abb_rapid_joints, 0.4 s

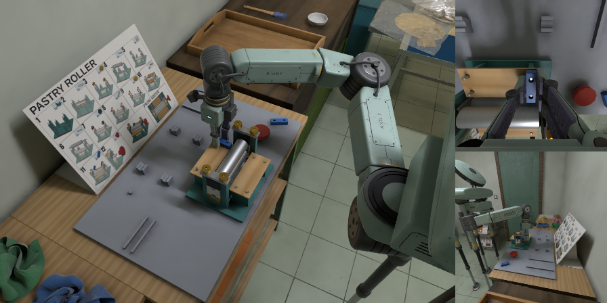R joints 72 102 -78 107 -75 98 38, 669 -131 112, 0 0 -100, -1 -100 0, 15. Torso joints 620. Camera 345 428 845, 29 -56 -77, -88 -47 0
MoveAbsJ [71.9,102.1,-77.8,107.4,-74.7,97.7,38.2], vmax, fine, tool0;
g_MoveTo 15.2;
Set_torso [619.6];

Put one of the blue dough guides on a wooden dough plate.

g_MoveTo 30.5;
